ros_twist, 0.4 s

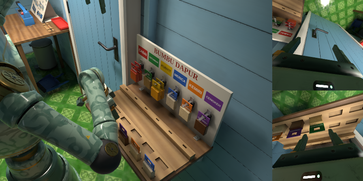R 380 -191 124, 32 0 -95, 1 100 0, 71. L 522 164 445, 18 14 -97, -16 98 11, 110. Base. Camera 98 -777 780, 44 63 -64, 82 -57 0

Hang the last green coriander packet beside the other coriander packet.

right_twist: {linear: {x: -0.007, y: 0.000, z: 0.001}, angular: {x: 0.00, y: 0.01, z: -0.02}}
right_gripper: {position: 0.071}
left_twist: {linear: {x: 0.000, y: 0.000, z: 0.000}, angular: {x: 0.00, y: 0.00, z: 0.00}}
left_gripper: {position: 0.110}
cmd_vel: {linear: {x: 0.000, y: 0.000}, angular: {z: 0.000}}
